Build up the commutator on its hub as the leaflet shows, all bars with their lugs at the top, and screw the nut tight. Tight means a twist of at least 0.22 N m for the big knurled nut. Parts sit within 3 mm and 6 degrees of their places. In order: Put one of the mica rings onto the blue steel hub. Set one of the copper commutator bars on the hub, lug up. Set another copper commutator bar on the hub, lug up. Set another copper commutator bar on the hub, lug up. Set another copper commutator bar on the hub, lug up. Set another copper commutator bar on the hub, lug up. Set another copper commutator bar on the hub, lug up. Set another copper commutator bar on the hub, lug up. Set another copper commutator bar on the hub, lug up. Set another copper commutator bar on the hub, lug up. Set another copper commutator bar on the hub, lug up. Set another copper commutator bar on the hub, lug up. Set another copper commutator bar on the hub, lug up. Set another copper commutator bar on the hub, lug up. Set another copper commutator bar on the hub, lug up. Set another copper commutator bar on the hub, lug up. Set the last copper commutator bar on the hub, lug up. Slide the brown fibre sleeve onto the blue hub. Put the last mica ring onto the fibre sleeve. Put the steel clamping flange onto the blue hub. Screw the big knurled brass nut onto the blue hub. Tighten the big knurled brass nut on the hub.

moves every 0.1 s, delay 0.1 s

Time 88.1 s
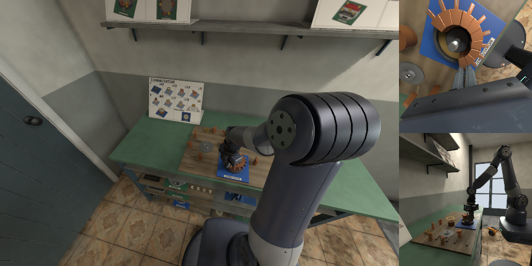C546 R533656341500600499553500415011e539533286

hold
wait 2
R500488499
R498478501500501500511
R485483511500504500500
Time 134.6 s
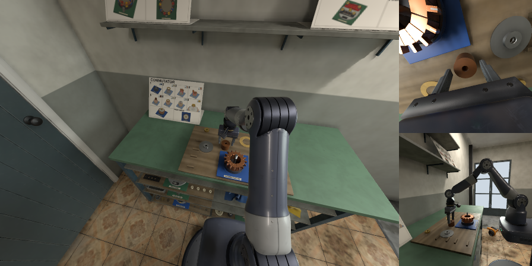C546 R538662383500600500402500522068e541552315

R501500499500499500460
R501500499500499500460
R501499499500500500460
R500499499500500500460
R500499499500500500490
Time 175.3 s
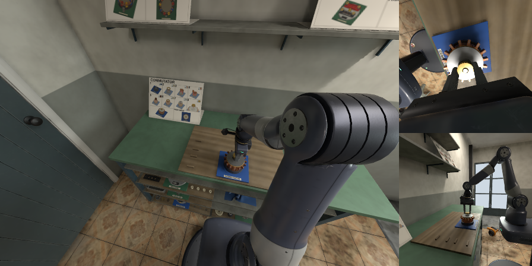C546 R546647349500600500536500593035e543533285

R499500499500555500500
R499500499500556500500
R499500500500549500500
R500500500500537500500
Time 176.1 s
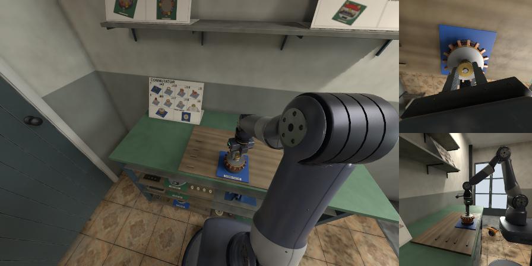C546 R546647349501600499598500519035e544533285

hold
R500500500500500500510
R500500500500500500509
hold
hold
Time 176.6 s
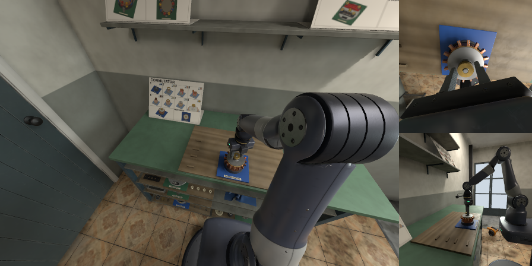C546 R546647349501600499598500519044e544533285

R500499499500494500500
R500499499500483501500
R500499499500470501500
R501500499500456500500
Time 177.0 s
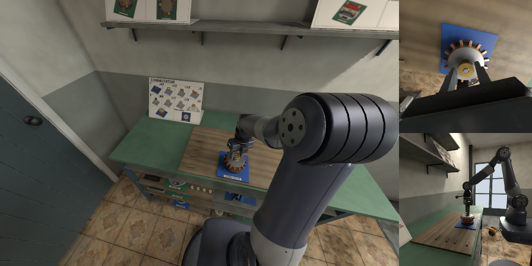C546 R545647349500600499593500536044e544533285

R501500499500448500500
R500500499500445500500
R500499500500444500500
R500499500500444500500
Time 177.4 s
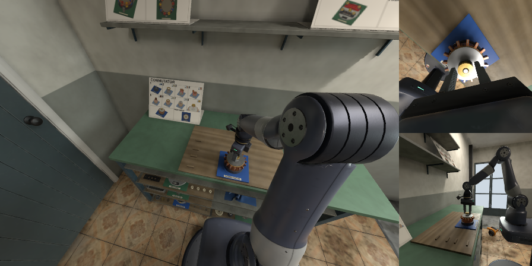C546 R545647349500600499541500591044e543533285

R501500499500445501500
R501500499500445501500
R501500499500445500500
R500499500500445500500
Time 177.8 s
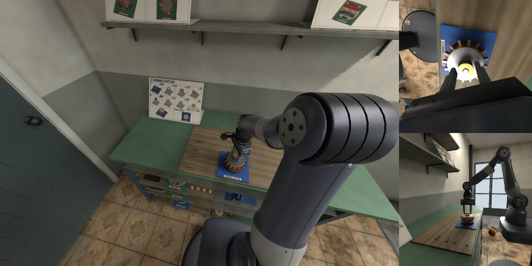C546 R546647349500600499459500591044e544533285

R500499500500446500500
R500500499500445500500
R501500499500445500500
R501499499500445500500
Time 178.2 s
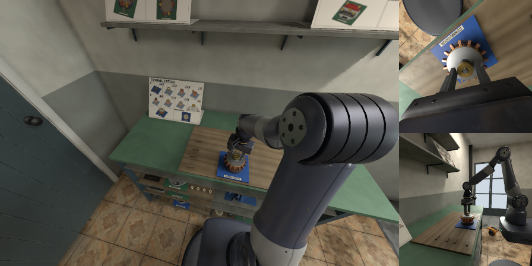C546 R545647349500600499405500531044e544533285

R500499499500445500500
R500500499500444500500
R501500500500445500500
R501500500500446500500
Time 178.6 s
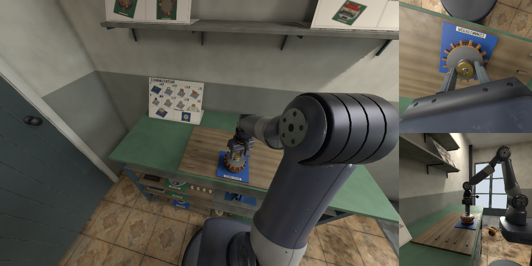C546 R546647349500600500413500450044e544533285

R500499499500445500500
R500499499500445500500
R500500499500444500500
R501500499500444500500
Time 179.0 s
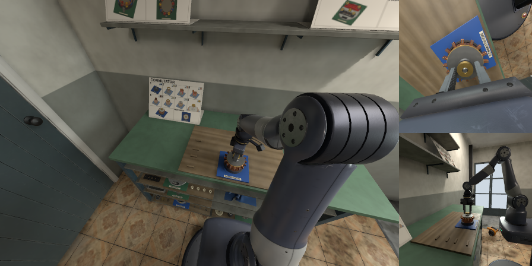C546 R545647349500600500478500402044e544533285

R501500499500445500500
R501499500500444500500
R500499500500444500500
R500500499500445500500
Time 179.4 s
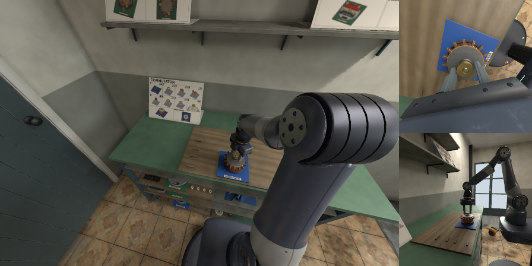C546 R546647349500600499558499419044e544533285

R500500499500451500500
R501499499500464500500
R501499500500478500500
R501500500500490500500
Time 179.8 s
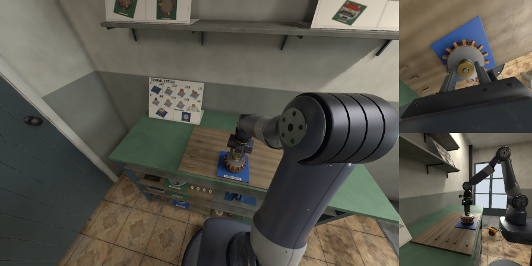C546 R546647349500600499595499470044e544533285

R500500499
hold
R500499499500501500460
R501499500500500500460
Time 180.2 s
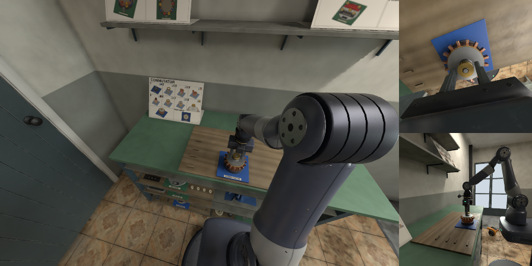C546 R546647349500600499597499475043e544533285

R501500500500500500461
R500500500
R500500500501506500500
R500500500501516500500
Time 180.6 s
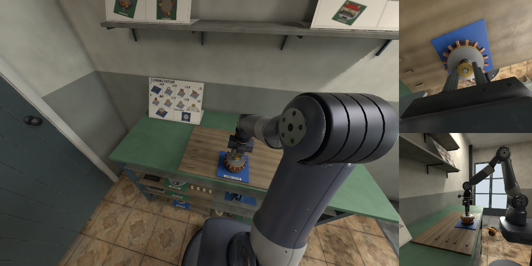C546 R546647349501600499596499474035e543533285

R500500500500530500500
R500500500500544500500
R500500500500553500500
R500500500500555500500
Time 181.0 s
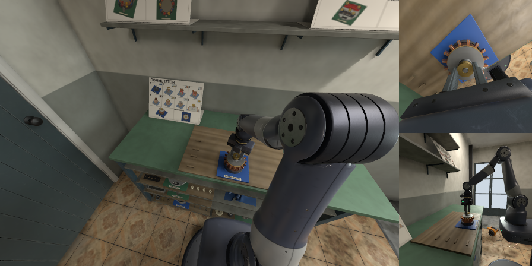C546 R546647349500600499570499429035e543533285

R500500500500555500500
R501500499500555500500
R501500499500555500500
R501500499500556500500
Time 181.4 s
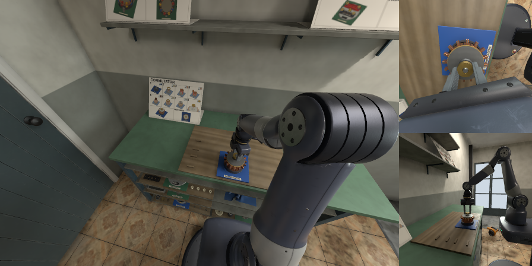C546 R546647349500600499494499400035e544533285

R500500499500556500500
R500500499500556500500
R500500499500556500500
R500500499500555500500
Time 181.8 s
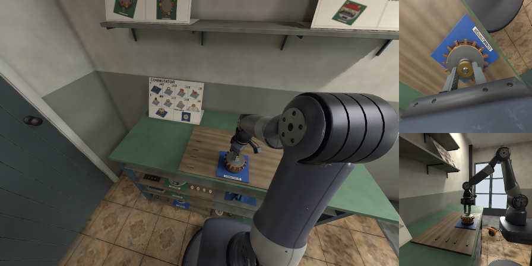C546 R545647349500600499422499438035e544533285

R500500499500555499500
R500500498500556499500
R500500498500556500500
R500500498500555500500
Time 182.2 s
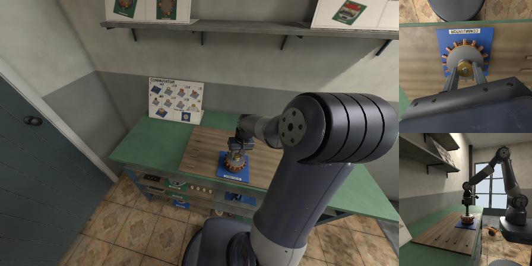C546 R546647349500600499401500516035e544533285

R500500498500555500500
R500500499500556500500
R499500499500555500500
R499500499500555500500
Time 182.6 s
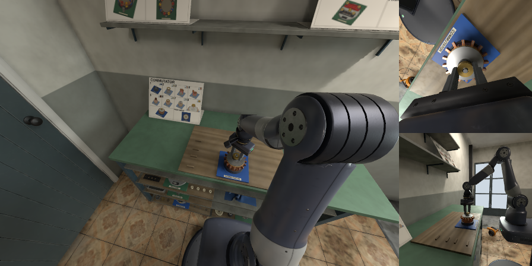C546 R546647349500600500446500584035e544533285

R499500499500555500500
R499500499500555500500
R499500499500556500500
R499500499500555500500
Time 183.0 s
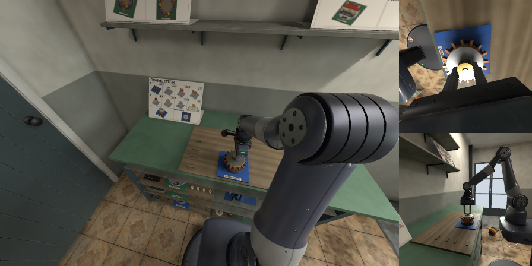C546 R546647349500600500527500596035e544533285

R499500499500555500500
R499500499500555500500
R499500500500549500500
R499500500500537500500
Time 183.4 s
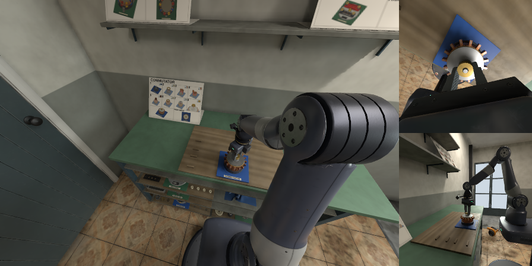C546 R546647349500600500589500546035e544533285

R500500500500523500500
hold
R500499500500502500500
hold
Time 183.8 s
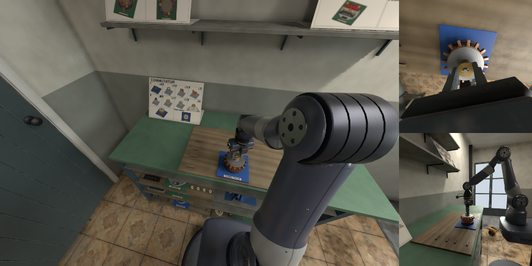C546 R546647349500600500598500519035e544533285

hold
R500499500500500500510
hold
hold
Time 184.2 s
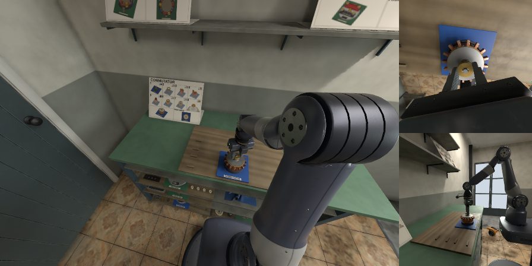C546 R546647349500600500598500519043e544533285

R500500499
R500500499500492500500
R500500499500478500500
R501500499500464500500
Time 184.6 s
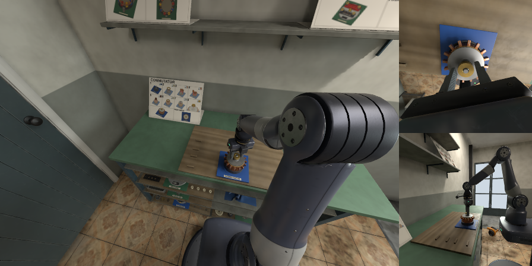C546 R545647349500600500596500528045e544533285

R501500499500453500500
R501499499500447500500
R500499500500444500500
R500500500500445500500
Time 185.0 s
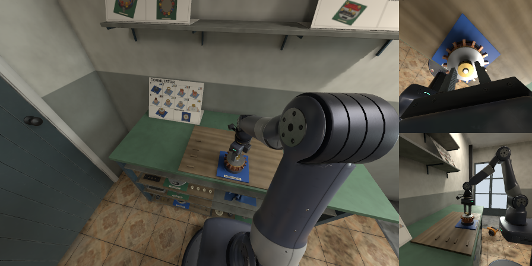C546 R546647349500600500554500584045e544533285

R500500499500445500500
R501499499499444500500
R501499499499444500500
R500500500500445501500
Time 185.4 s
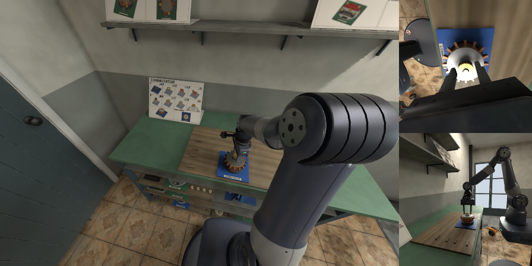C546 R546647349500600499473501596045e544533285

R500500499500445501500
R501500499500445500500
R501499499500445500500
R500499500500445500500
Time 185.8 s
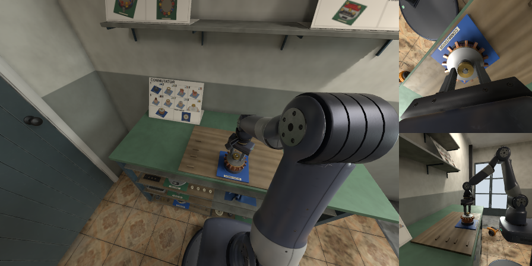C546 R546647349500600499411500545045e544533285

R500499500500445500500
R500500499500450500500
R501500499500458500500
R501500499500471500500
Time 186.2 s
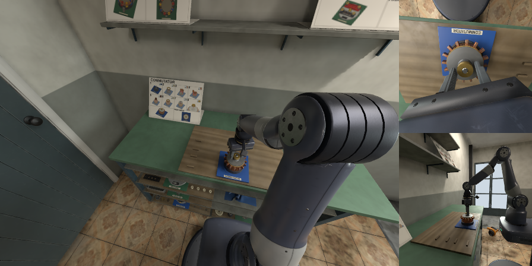C546 R545647349500600499405500469045e544533285

R501499500500487500500
hold
R500500499
R500500499500501500460
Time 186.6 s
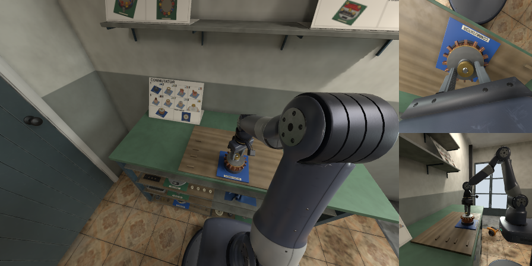C546 R546647349500600499412500452045e544533285

R500499499500501500460
R500499499500500500460
R500500499500500500464
hold
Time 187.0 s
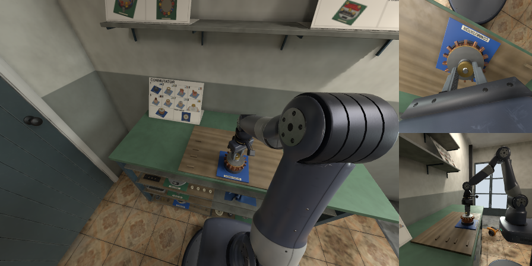C546 R546647349500600499412500453035e543533285

hold
R500500499500503500500
R500500499500510500500
R500500499500523500500
R500500499500539500500
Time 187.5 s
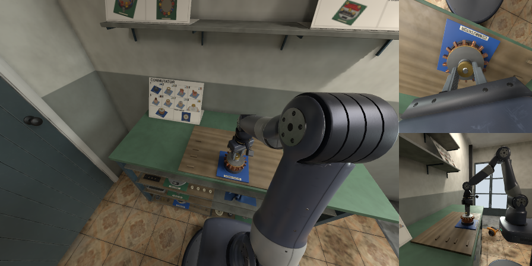C546 R546647349500600499405500468035e544533285

R500500499500550500500
R500500499500553500500
R500500499500554500500
R500500499500553500500
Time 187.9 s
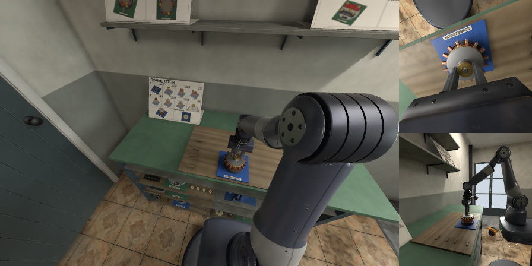C546 R546647349500600499411500545035e544533285

R500500499500552500500
R500500499500553500500
R500500499500545500500
R500500499500530500500
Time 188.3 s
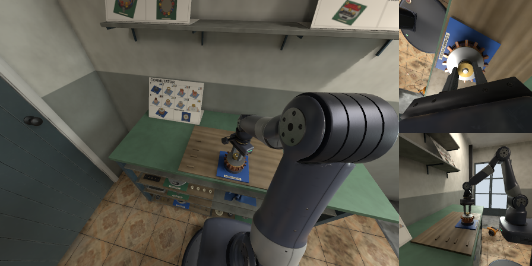C546 R546647349500600499465500594035e544533285

R500500499500520500500
R500500499500518500500
R500500499500523500500
R500499499500530500500
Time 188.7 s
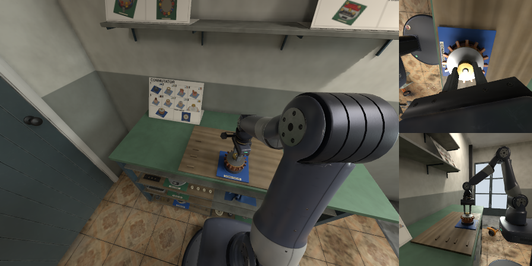C546 R546647349500600499496500600035e544533285

R500499499500531500500
R500499499500526500500
R500499499500519500500
R500499499500513500500
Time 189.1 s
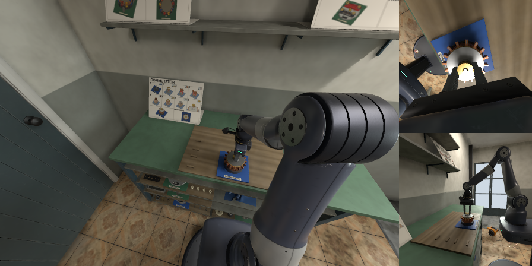C546 R546647349500600500533500595035e544533285

R500499499500509500500
R500499499500506500500
R500499499500504500500
hold
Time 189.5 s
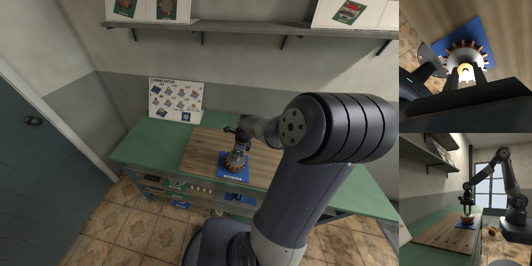C546 R546647349500600500541500591035e544533285

hold
R500499499500506500500
R500499499500513500500
R500499499500523500500
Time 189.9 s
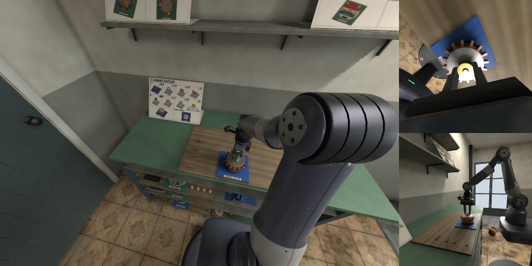C546 R546647349500600500548500587035e544533285

R500499499500533500500
R500499499500537500500
R500499499500536500500
R500499499500528500500
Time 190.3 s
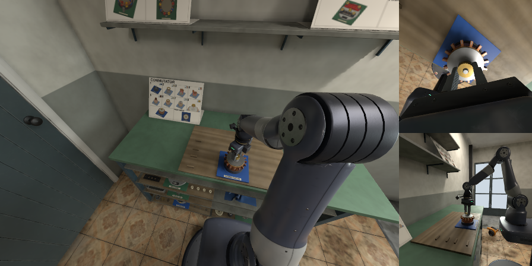C546 R546648349500600500584500554035e544533285

R500499499500518500500
R500499498500509500500
hold
hold
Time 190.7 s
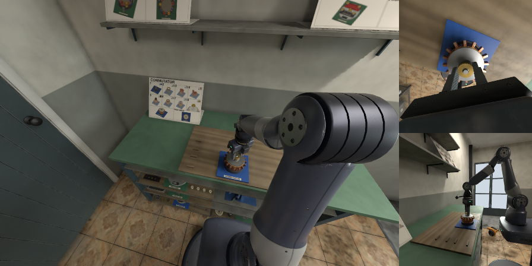C546 R546647349500600500591500541035e544533285

R500499498500502500515
hold
hold
hold
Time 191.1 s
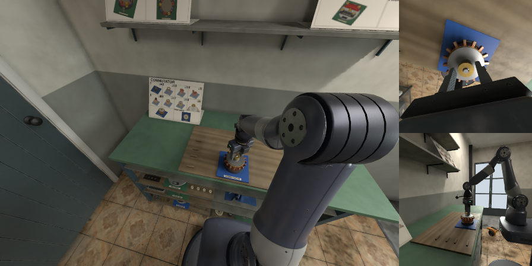C546 R545647349500600500592500540050e544533285

R501496500500500500520
R501489500
R501482499
R501479498
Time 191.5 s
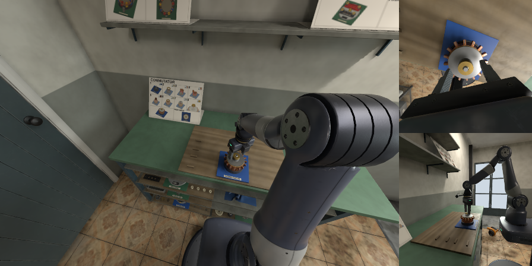C546 R546643349500600500592500539070e544532282

R502474496
R503467492
R504463491
R503463493
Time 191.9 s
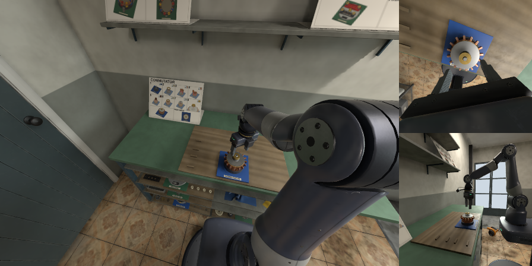C546 R547630347500600500592500540070e543529273

R502470496
R501480498
R501490499
R500496499
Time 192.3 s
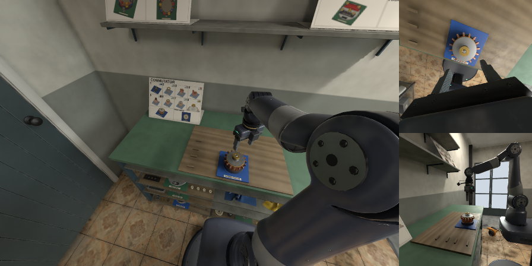C546 R547620346500600500592500540070e543528268

hold
hold
R501500500
hold
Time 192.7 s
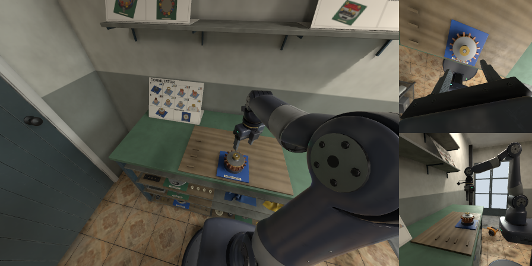C546 R547620346500600500592500540070e543528268

hold
hold
hold
hold
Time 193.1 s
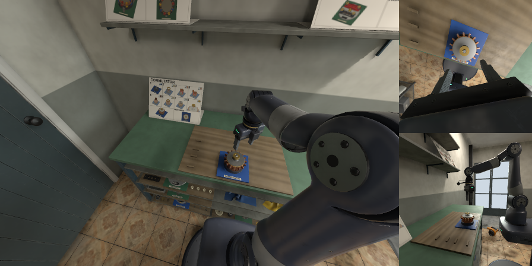C546 R547620346500600500592500540070e543528268

done
